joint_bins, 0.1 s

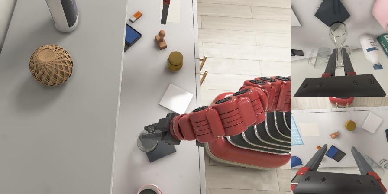R joints 2 35 -13 4 7 -40 26, 679 16 236, -1 0 -100, 0 100 0, 80. L joints 69 15 -35 20 -29 -36 -45, 670 430 150, 58 -5 -81, 9 100 0, 18. Torso joints 725. Camera 674 684 962, 2 -42 -91, -99 -16 5

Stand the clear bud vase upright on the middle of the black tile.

127 129 129 128 128 128 128 255 118 127 133 132 129 126 123 0 126
